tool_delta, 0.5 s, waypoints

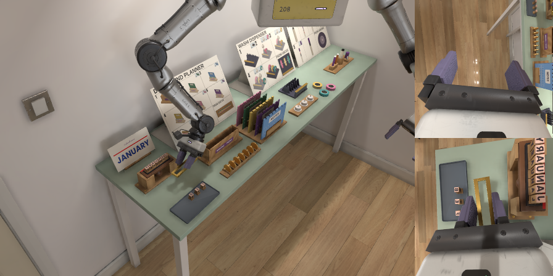R -90 926 916, -42 70 -58, -81 1 59, 31. L 630 726 798, -66 68 -32, -58 -19 79, 94. Camera 1024, 0 66 75, 100 0 0

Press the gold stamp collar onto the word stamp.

R554568499493497507469 L500500500500500500500
